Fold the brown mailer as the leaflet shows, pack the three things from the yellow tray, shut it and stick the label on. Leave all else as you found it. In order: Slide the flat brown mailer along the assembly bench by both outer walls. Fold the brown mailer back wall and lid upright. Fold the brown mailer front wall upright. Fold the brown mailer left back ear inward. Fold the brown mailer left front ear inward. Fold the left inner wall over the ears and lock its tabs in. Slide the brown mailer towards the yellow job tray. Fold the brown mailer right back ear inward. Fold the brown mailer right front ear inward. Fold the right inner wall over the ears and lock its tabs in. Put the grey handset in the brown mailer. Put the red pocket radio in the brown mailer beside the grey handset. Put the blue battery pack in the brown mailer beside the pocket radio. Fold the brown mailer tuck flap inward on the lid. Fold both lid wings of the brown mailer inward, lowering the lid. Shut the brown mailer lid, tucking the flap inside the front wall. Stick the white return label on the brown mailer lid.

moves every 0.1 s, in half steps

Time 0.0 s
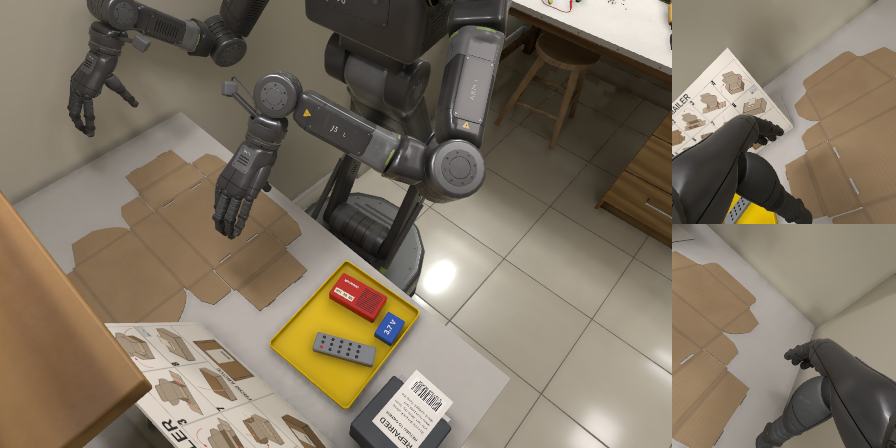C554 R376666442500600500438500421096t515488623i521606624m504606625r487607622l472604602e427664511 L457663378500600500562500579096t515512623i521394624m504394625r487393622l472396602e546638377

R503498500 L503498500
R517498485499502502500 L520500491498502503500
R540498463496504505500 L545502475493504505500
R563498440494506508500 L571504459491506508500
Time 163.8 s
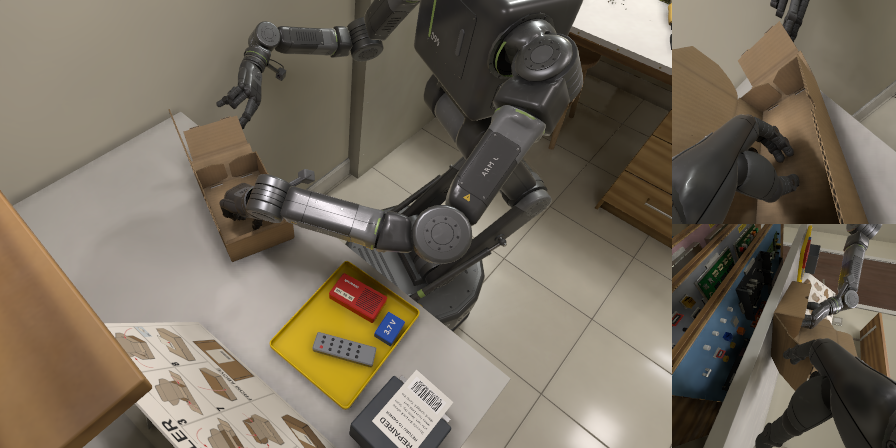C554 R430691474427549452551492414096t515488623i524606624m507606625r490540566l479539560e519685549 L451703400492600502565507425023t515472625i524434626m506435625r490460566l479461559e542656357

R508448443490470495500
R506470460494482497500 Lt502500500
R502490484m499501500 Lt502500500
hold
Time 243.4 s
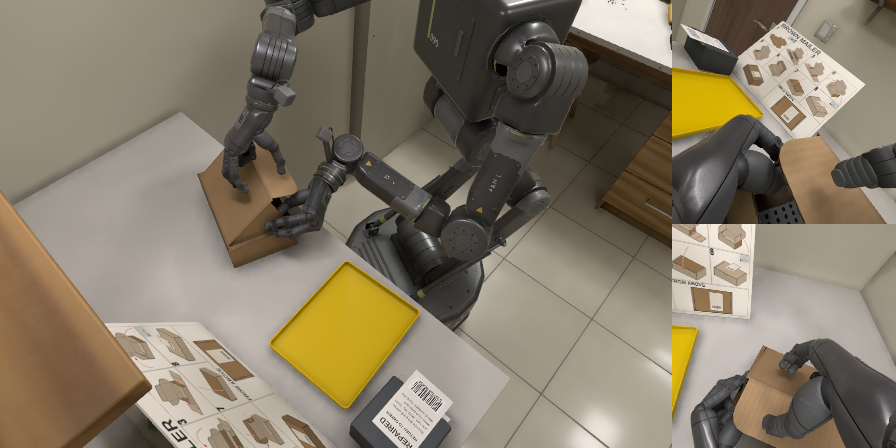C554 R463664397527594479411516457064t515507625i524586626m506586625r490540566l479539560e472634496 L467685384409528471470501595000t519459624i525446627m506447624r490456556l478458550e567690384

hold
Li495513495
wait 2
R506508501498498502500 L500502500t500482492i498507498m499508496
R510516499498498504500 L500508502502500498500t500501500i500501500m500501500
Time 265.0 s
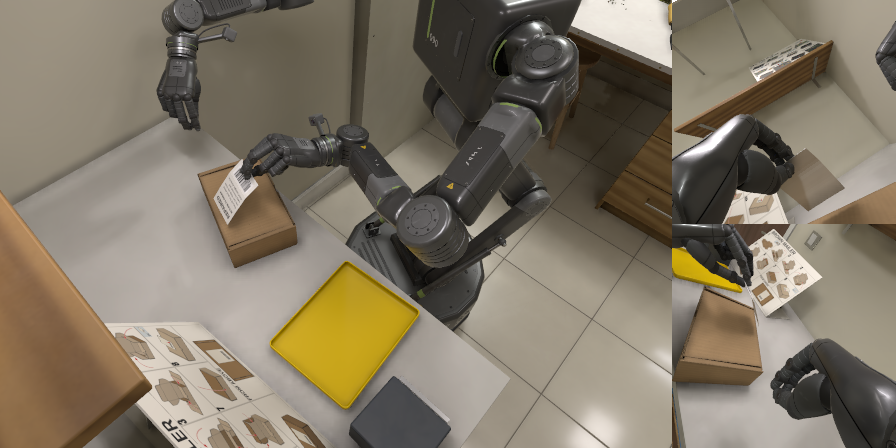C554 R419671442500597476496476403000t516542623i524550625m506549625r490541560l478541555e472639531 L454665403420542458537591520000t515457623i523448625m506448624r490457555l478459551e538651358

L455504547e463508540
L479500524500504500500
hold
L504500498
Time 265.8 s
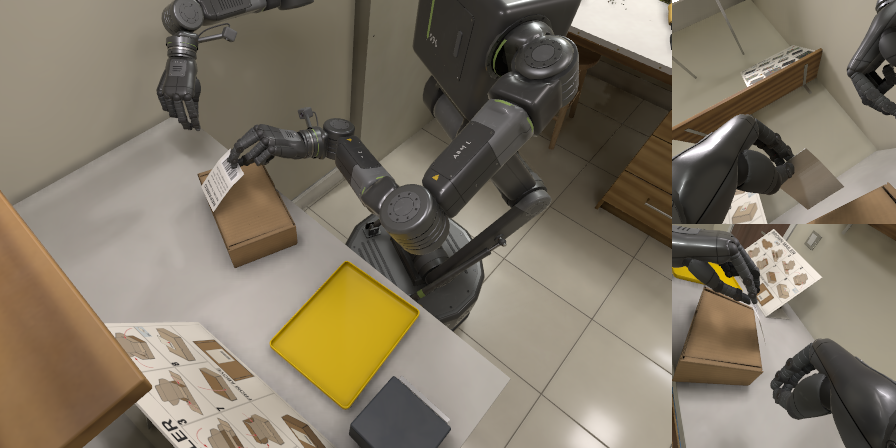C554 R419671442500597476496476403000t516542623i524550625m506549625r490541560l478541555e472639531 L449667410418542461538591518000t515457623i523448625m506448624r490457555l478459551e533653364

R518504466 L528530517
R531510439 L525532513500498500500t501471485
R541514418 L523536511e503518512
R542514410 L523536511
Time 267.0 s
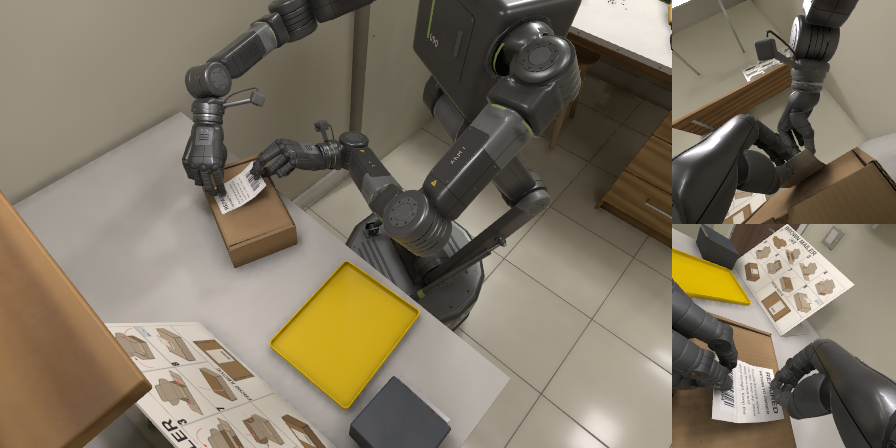C554 R437684405500597476496476403000t516542623i524550625m506549625r490541560l478541555e473645507 L457681414419542460538591519000t515457623i523448625m506448624r490457555l478459551e536662368

hold
hold
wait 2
L502498498
R504496502
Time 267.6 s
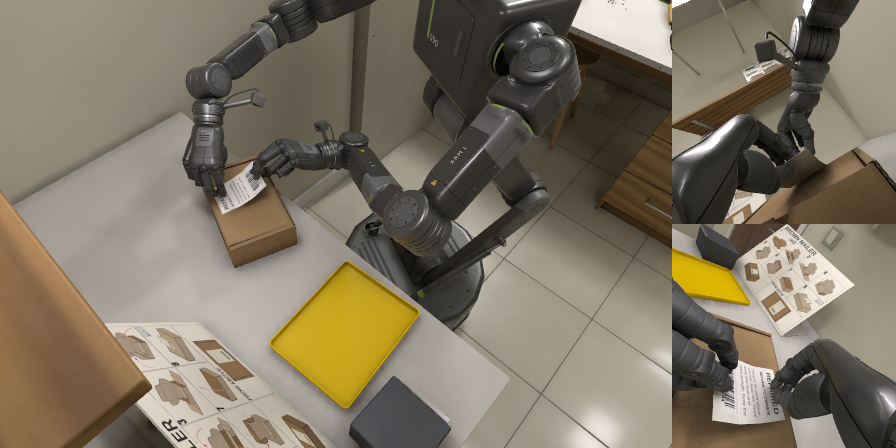C554 R437684405500597476496476403000t516542623i524550625m506549625r490541560l478541555e473645508 L457681414419542460538591519000t515457623i523448625m506448624r490457555l478459551e536661368

hold
hold
R502498500
hold
R502502500 L504498502500502500500
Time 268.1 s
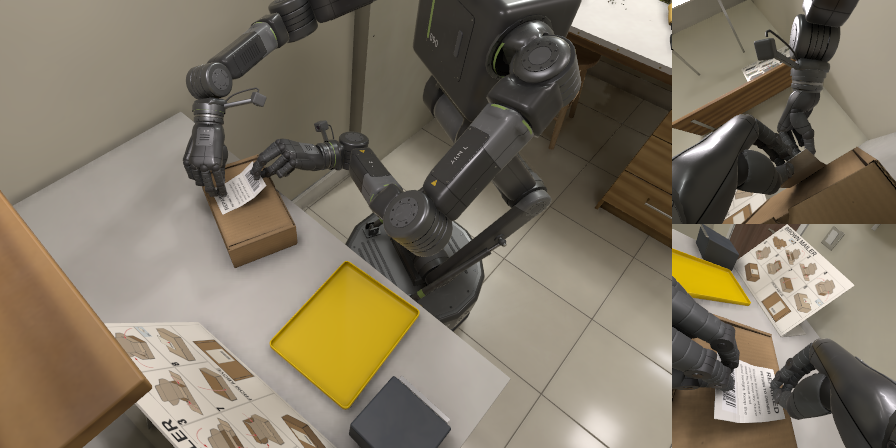C554 R437684405500597476496476403000t516542623i524550625m506549625r490541560l478541555e473645508 L457681414419542460538591519000t515457623i523448625m506448624r490457555l478459551e536661368

R504506500 L506498505500506500500
R504514500
R504518500
R510516505
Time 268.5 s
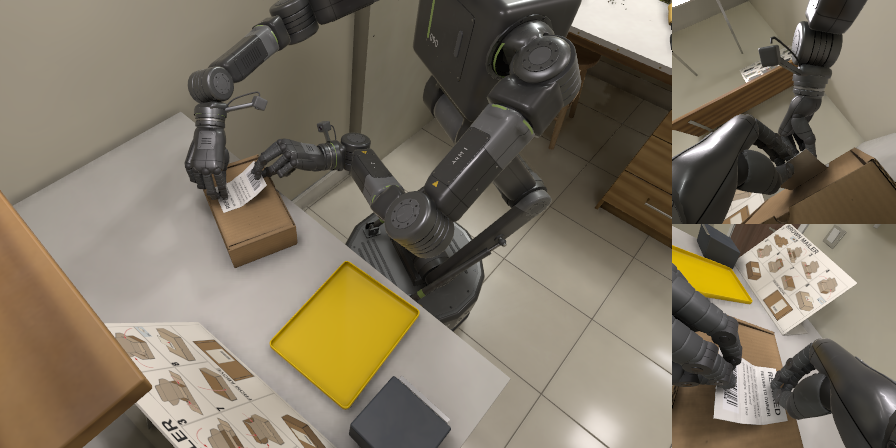C554 R437687405500597476496476403000t516542623i524550625m506549625r490541560l478541555e474646508 L458681415418542462538591518000t515457623i523448625m506448624r490457555l478459551e536661367

R519510510t501510497i498494498m500495498r500500501
R521510510t504521490i496488495m499489494r499500500
R513508507t505530483i494482491m498484489r500501498l500500499
Rm498484490l500501498
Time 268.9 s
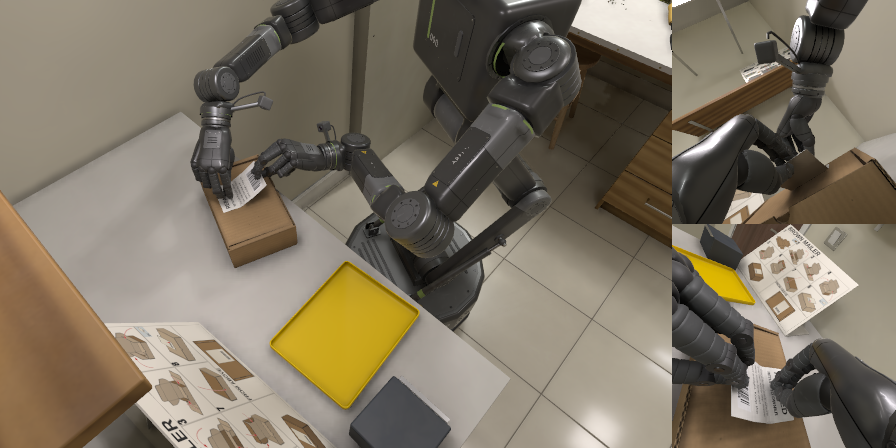C554 R440687406499597475496475403000t516545622i524550625m506549625r490541560l478541555e474647510 L458681415418542462538591518000t515457623i523448625m506448624r490457555l478459551e536661367

Rt504528484m498486491r500501497
Ri494484492l500501498 Lt501474487i497516492m499514492
Rr500501498l500500498 Lt500488495i499507497m500507497
Lt501500500i501500500m501500500
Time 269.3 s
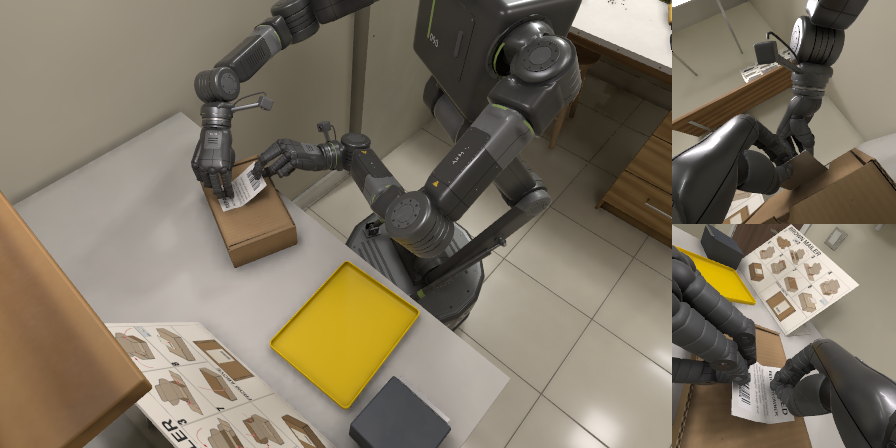C554 R440687406500597475497475403000t516548621i525549625m506548623r490542557l478542552e474648510 L458681415418542462538591518000t514457623i520448625m506448625r490457555l478459551e536661367

Rr500501499 Lt501501500i503499500m500499500
Rt504526485l500501499 Lt500502500i501498500m500498500
Rt502518490i496489495m499491495r500501498l500501498 Lt500502500i500498500m500498500
Rt501510495i497493498m499495498 Lt500504500i500496500m500496500
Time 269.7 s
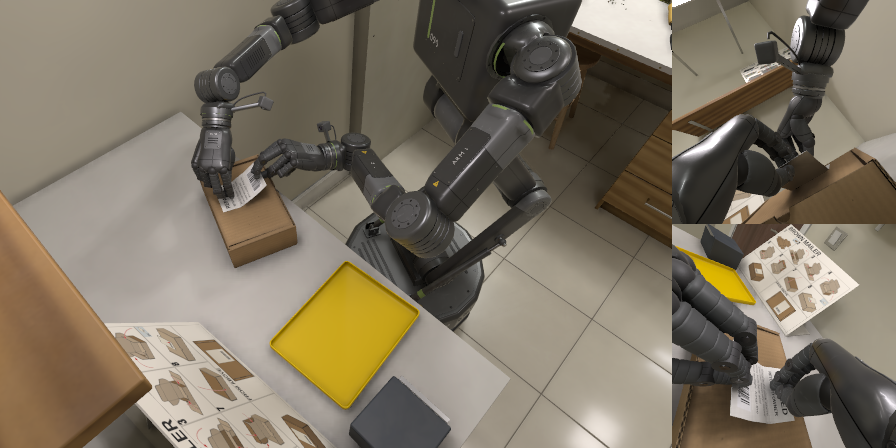C554 R440687406500597475497475403000t516547622i525549625m506548623r490543556l478542550e474648510 L458681415418542462538591518000t514460623i523446625m506446625r490457555l478459551e536661367

Rt500502498i498498499m499499500r499501498l500501498 Lt501512501i500490500m500490500r500502504l500500503
Rt499495501i498501501m499502502l500501500 Lt501520500i501485500m500485500l500501503
Rr500499502l501499502 Lt501527499i501483500m500482500r500502507l501502506
Rt501506497i499497498m500498499r500498504l501498504 Lt501528498i501483500m500483500r500500504l500501503
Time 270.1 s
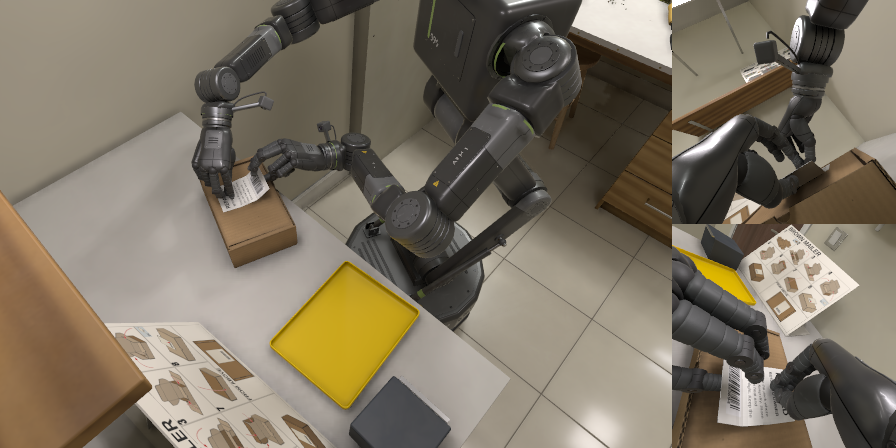C554 R440687406500597475497475403000t515544622i524550625m505548624r490544555l477543549e474648510 L458681415418542462538591518032t515478624i523431625m506431625r490459560l478460554e536661367

R500506504502500500500t502520491i497490495m500492495 Lt501522498r500500503l500500503
Rt504530484i495485492m499486491 Lt501515498r500500502l500500502
Rr500501499l501500500 Lt502511499r500500502
Rr500501498l500501499 L506506503t502509499r500500502
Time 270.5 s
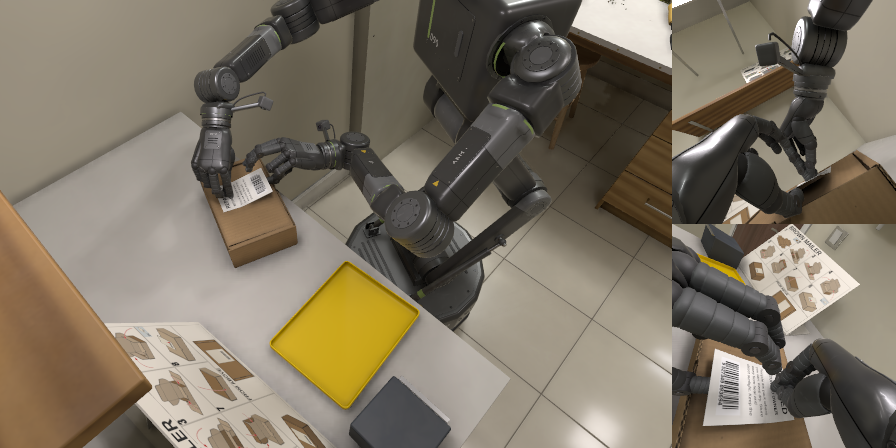C554 R440687407499597476497476403000t515548621i523549625m506547623r490542558l478541553e474647510 L457680415418542462538591518055t515490623i524420625m506420625r490459564l478460558e536661367

Ri496484491m499487492 L506506503t502508499r500500502l501500501
R504504500i496482491l500501499 Lt502507499
L519502510t502507500r500501501l500500501
Rt505525486m499487492r500500499 L538498518t502507500
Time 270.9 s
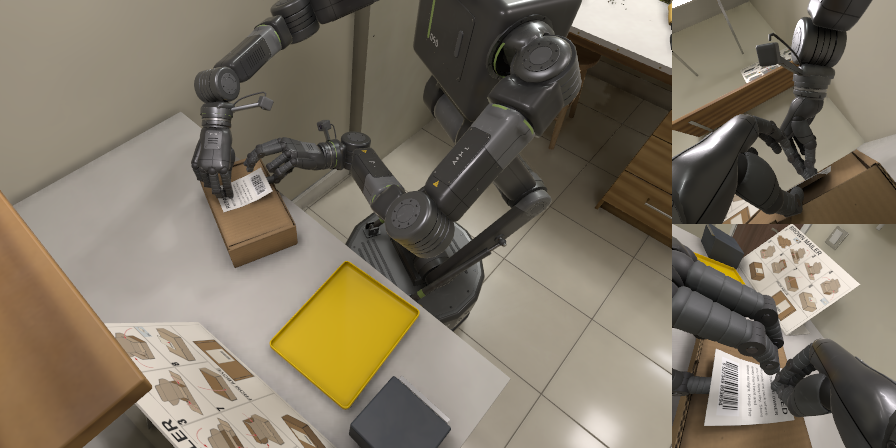C554 R440688406499597476497476403000t515549621i523549625m505547623r490543556l478542551e474647510 L459680415418542462538591518055t516490622i524420625m506420625r490459566l479460559e537661367

Rt504524486i496486493m499488493 L559488508t501504500e537526488
Rt502516491i497490496m500491496r500501498l500501498 L576474488e570536469
R515504508t500508495i499494498m499495498r500501498 L588460467t499497501e587530455
R533504516t499500499i501497500m499499501r500501498 L587454455t498494502e594518450
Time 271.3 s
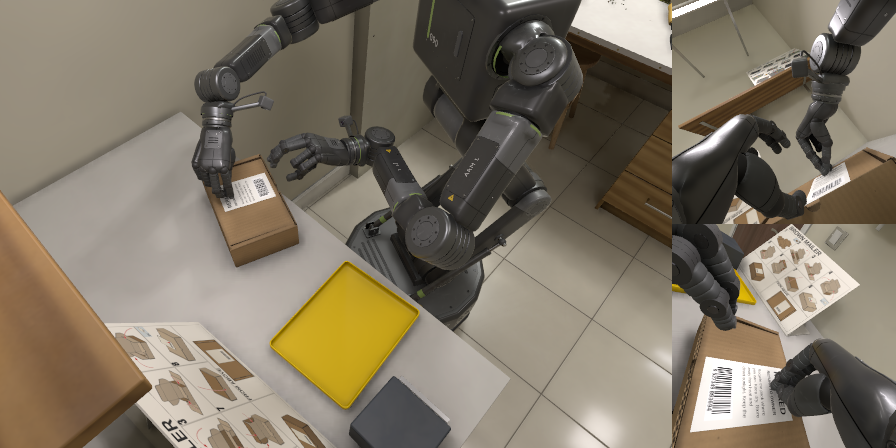C554 R440687407500597476497476403000t515549621i524550625m505547623r490543555l478543550e474648511 L471677415418543462539590518058t517493622i524420625m506420625r490460566l478461559e548667362

R542504523t499493501i501501500m500503502 L575456458t498493502e579504454
R544504525t498494501r500499502l501499502 L562464468
R532504518m500503502r500498504l501498503 L538478482
R515504510i501502501r500498504l501498504 L515492494
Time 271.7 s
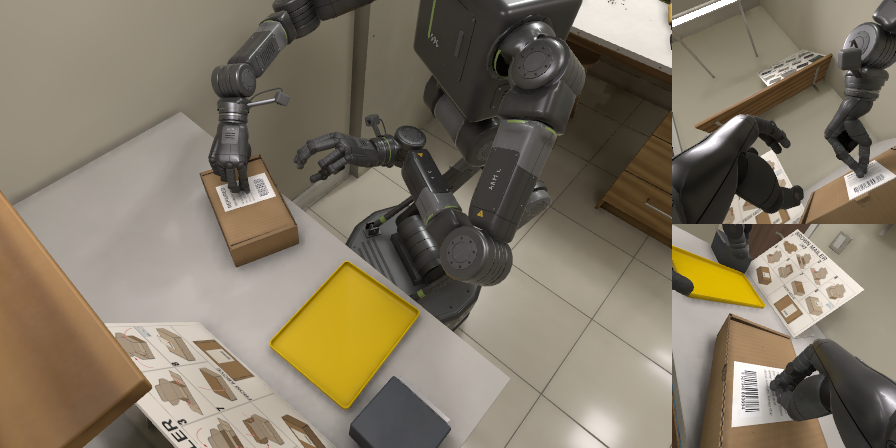C554 R448688411499597476497476403000t514545621i525548625m504548624r490543556l478542551e474649518 L486669406418542462539591518052t515487625i524420625m506420625r490460566l478461559e561666354

Ri501503501m500503502r500499503 L502498498
Rt499496500r500500502l501499502
R504504502m499503502r500500502
R513504507l501500501
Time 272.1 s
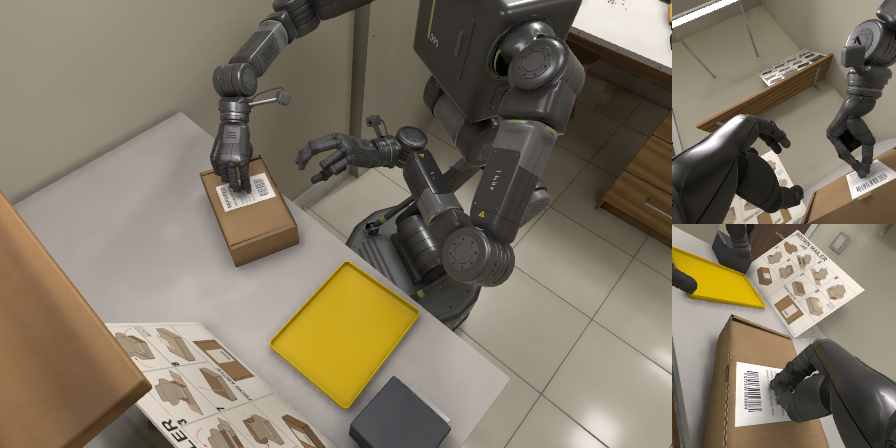C554 R449688411499597476497476403000t515544620i525550626m504548624r490542560l479540554e474649518 L486669406418542462538591518051t515486625i524420625m506420625r490460566l478461559e561666354

R529504515l500500501e500498522
R540504520
R542504523t499500500i501501500
R542504523t501514495i498494497m500493496
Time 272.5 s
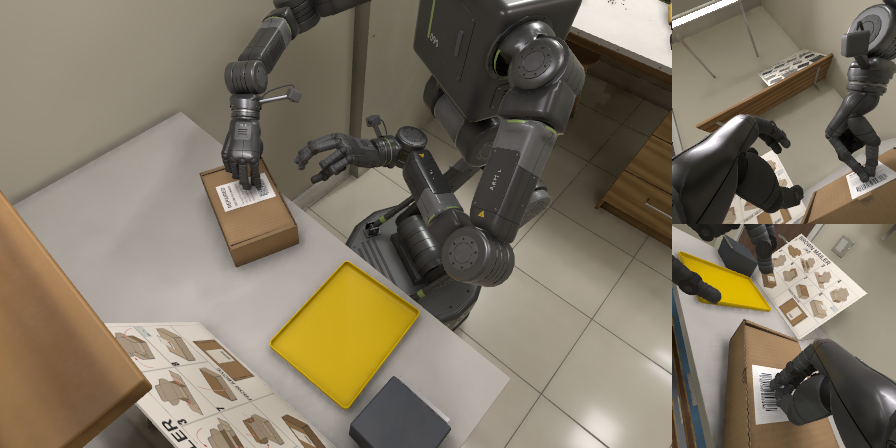C554 R455688414499597476497476403000t514541621i525549625m503550626r490542560l478540555e474649524 L486669406418542462538591518051t515486625i524420625m506420625r490460566l478461559e561666354

R542502523t504526488i496488494m500487492r500500499l501500499
R529484515t505528486i496488494m500486491r500501497l500501498
R512458505t503518491i498495497m499491494
R500456500t500510495i500499499m495495497r500501497l500501498
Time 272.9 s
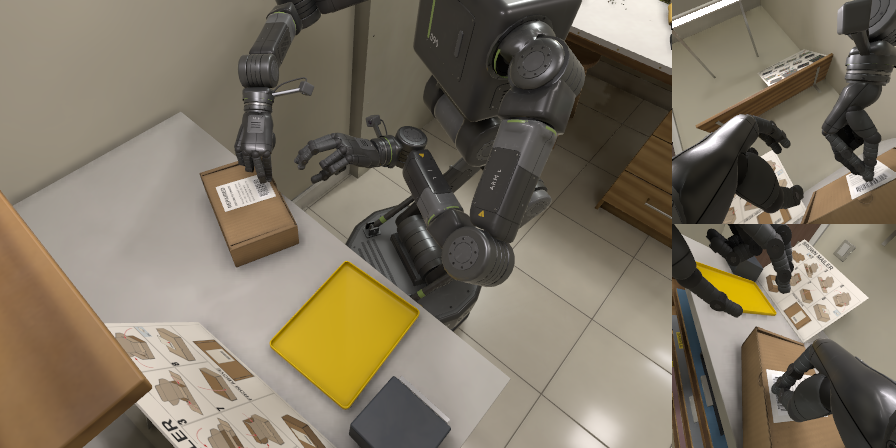C554 R461684417500597476496476403000t511546620i520545624m507551626r490543558l478541553e474648527 L486668406418542462538591518051t515486625i524420625m506420625r490460566l478461559e561666354

R500476500t502501499i505502501m497497499r500501498l500501498
Rt500493502i503506502m503501501r500501498l500501498
Rr500500499l500500499
Rt499494502i502503501m501501501r500499501l501499501
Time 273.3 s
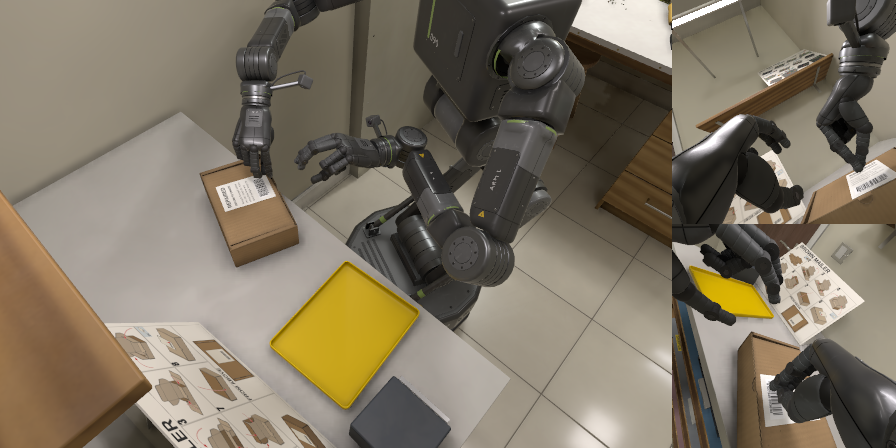C554 R460682416500597476497476403000t514546619i525548625m504550625r490543556l478542551e474647527 L486669406418542462538591518051t515486625i524420625m506420625r490460566l478461559e561666354

R493480509t499491502i502507502m500504501
R482454522t499480503i504518504m500516502r499500504l501498505
R467436541t500472502i501529502m501525501r500498507l500499504
R460436556500498500500t501475501m501526499r500498507l500499506
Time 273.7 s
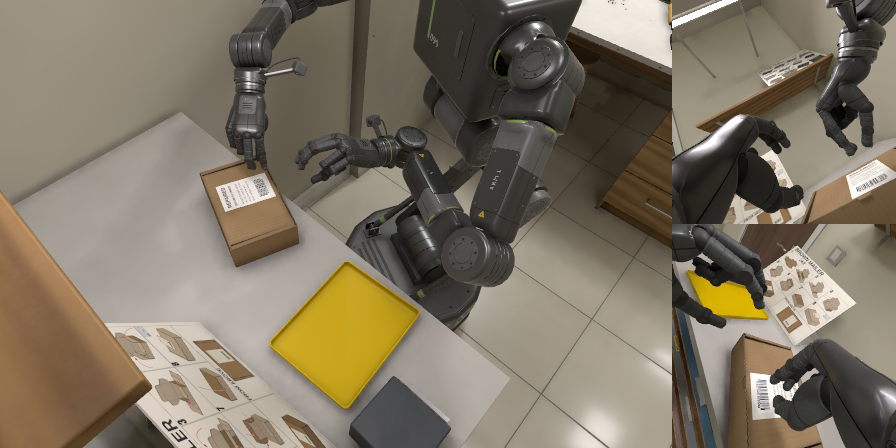C554 R457674421500597476497476403021t513528623i528563629m504565628r490542560l479540555e473643530 L486669406418542462538591518051t515486625i524420625m506420625r490460566l478461559e561666354

R451446567t501485501i498518498r500499503l500499504
R446458575i498508498m501507499r500500502l501499503e503472549
R453470565t501499501r500500502
R462474552i498501499
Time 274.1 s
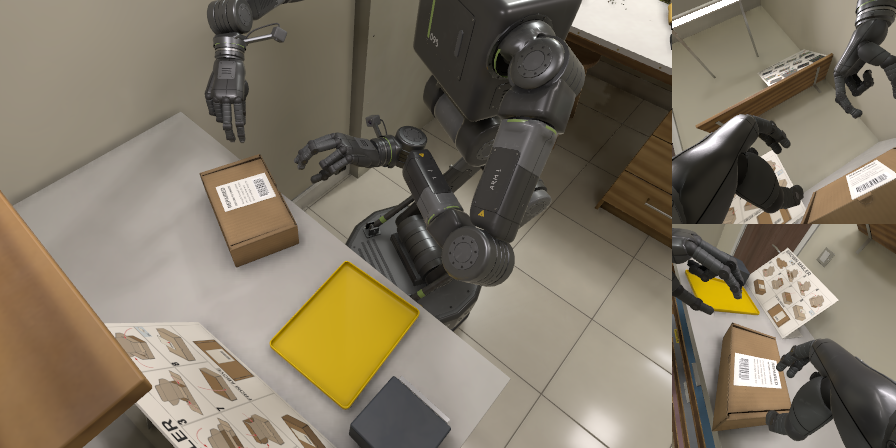C554 R447666433500597476497476403053t513513623i526580627m505581626r490541564l479539559e473638540 L486668406418542462538591518051t515486625i524420625m506420625r490460566l478461559e561666354

R478486532
R493492513m500499499 L502498500
Rt501501500i499499499m501499499
hold
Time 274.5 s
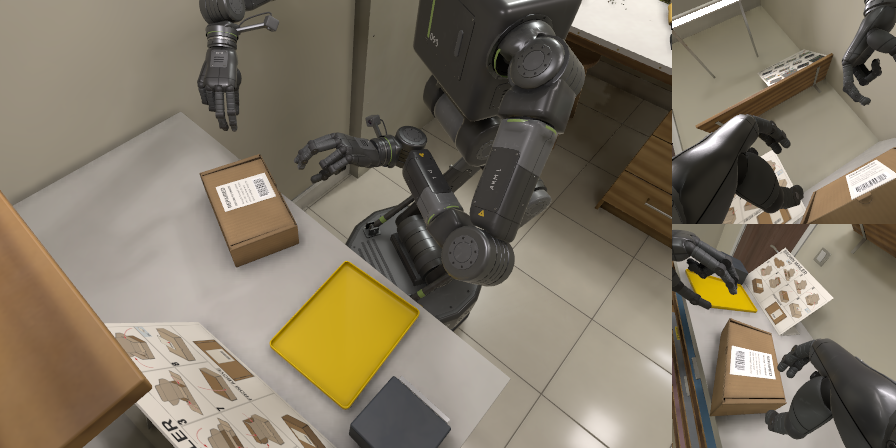C554 R443663439500597476497476403052t514513624i524580625m506580625r490540566l479539559e474637542 L486669406418542462538591518051t515486625i524420625m506420625r490460566l478461559e561666354

hold
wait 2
R502500498
hold
hold
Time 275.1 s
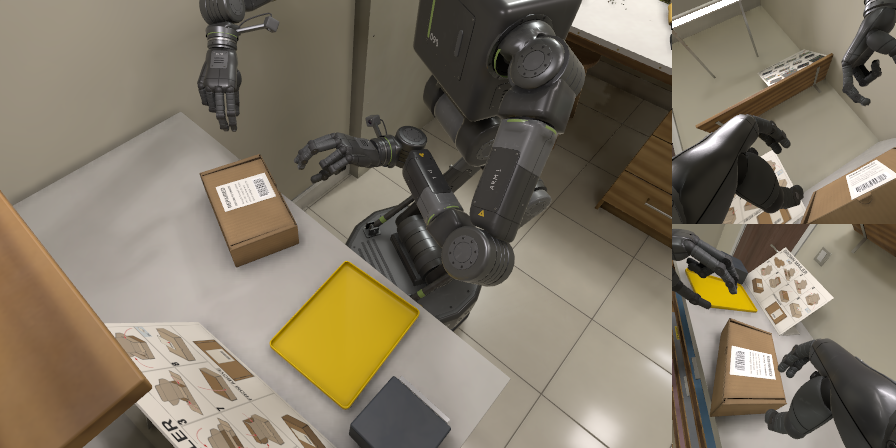C554 R443663439500597476497476403051t515514624i523579625m507580625r490540566l479539559e474637542 L486668406418542462538591518051t515486625i524420625m506420625r490460566l478461559e561666354

hold
hold
hold
hold
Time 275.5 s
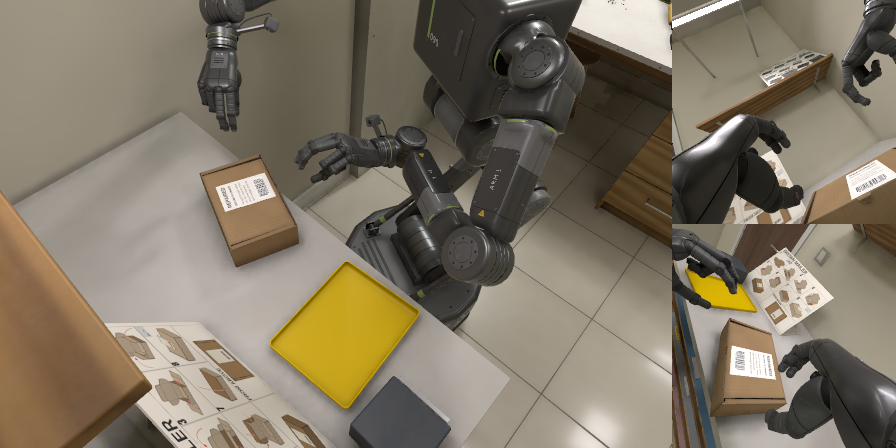C554 R443664439500597476497476403051t515514624i523579625m507580625r490540566l479539559e474637542 L486668406418542462538591518051t515486625i524420625m506420625r490460566l478461559e561666354

hold
hold
hold
hold
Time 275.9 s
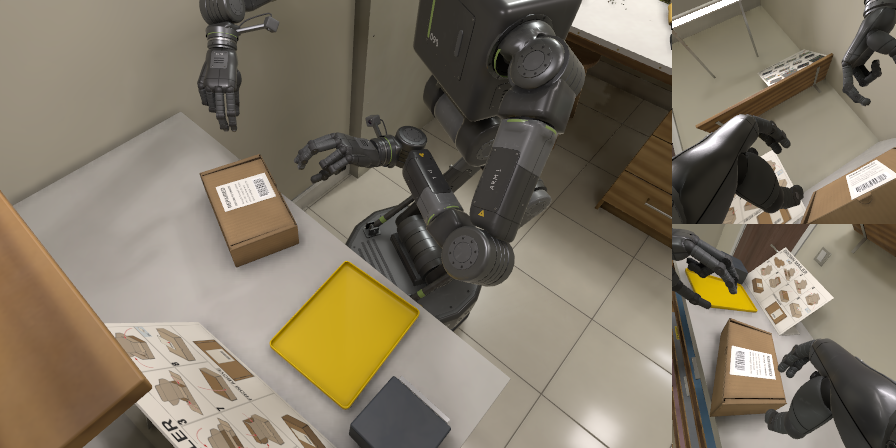C554 R443664439500597476497476403051t515514624i523579625m507580625r490540566l479539559e474637542 L486668406418542462538591518051t515486625i524420625m506420625r490460566l478461559e561666354

done
